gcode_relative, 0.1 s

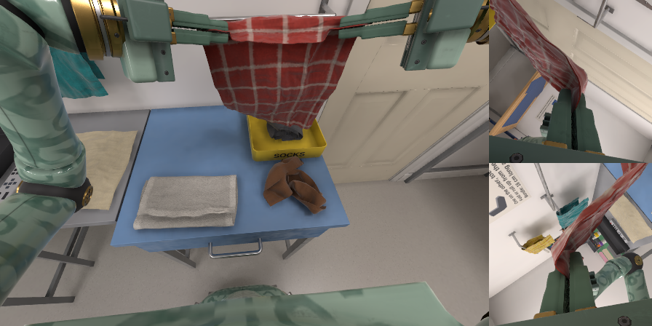R 460 -177 1178, 46 85 -27, -39 -8 -92, 2. L 464 5 1176, 47 -84 -27, 40 -8 91, 2. Base. Head -5 55. Camera 171 -7 1282, 57 -5 -82, -9 -100 0

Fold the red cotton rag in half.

T1 G91 G1 X-5.8 Y3.8 Z8.8 A1.6 B3.2 C-0.3 S0.0
T2 G91 G1 X-5.6 Y4.5 Z9.1 A-2.0 B3.1 C0.4 S0.0
